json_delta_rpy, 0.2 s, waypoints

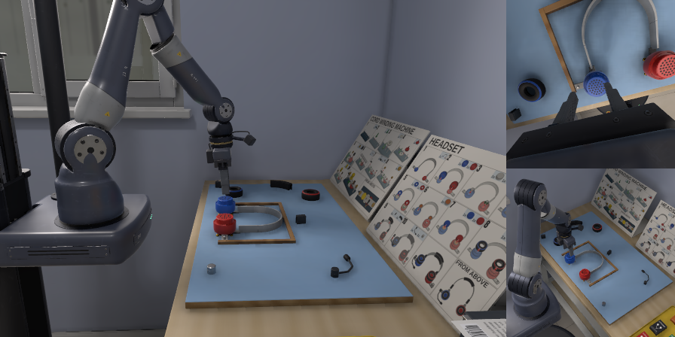R 375 180 92, 8 0 -100, 0 -100 0, 53. Base. Camera 396 -834 409, 6 97 -25, 100 -6 1

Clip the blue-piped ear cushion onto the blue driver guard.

{"arm": {"position": {"x": 8.2, "y": 47.1, "z": 2.6}, "rotation": {"roll": -0.3, "pitch": 1.4, "yaw": 0.0}, "grip": 0.64}, "base": {"forward": 0.0, "left": 0.1, "turn_left": 0.0}}
